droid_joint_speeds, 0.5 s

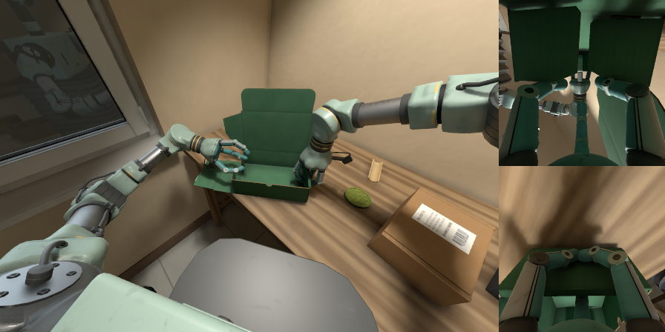R joints 114 11 -129 87 -81 72 64, 529 -62 47, -1 0 -100, -91 42 1, 5, tips 0 -12 142, 6 -2 138, -12 7 143. L joints 43 49 -36 90 -74 80 31, 514 170 99, 8 -96 -25, 83 20 -52, 49, tips 0 31 146, 25 -19 146, -29 -17 146. Torso joints 256. Base. Camera 103 25 495, 68 20 -70, 29 -96 0

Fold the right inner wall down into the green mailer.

[-0.02, 0.00, -0.01, 0.00, -0.01, -0.02, 0.01, 0.73, 0.000, -0.053, 0.023, 0.064, 0.037, 0.033, -0.067, 0.039, 0.038, 0.00, -0.01, 0.00, 0.01, -0.01, -0.02, 0.02, 0.63, 0.000, 0.000, 0.000, 0.000, 0.000, 0.000, 0.000, 0.000, 0.000, 0.000, 0.000, 0.000, 0.000]
